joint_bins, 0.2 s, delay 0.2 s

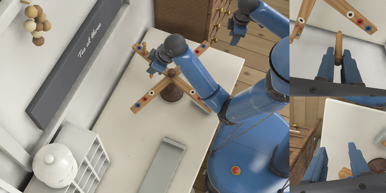R joints -1 -21 137 2 -110 -20, 305 -204 857, 9 3 -100, -38 93 -1, 40. L joints -13 13 123 -6 -112 14, 527 136 983, 41 0 -91, -8 100 -4, 17. Torso joints 662. Base. Camera 157 808 2239, 24 -39 -89, -90 -42 -6

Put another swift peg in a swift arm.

128 128 128 128 128 128 110 130 129 113 130 130 124 22 128 128 128 128
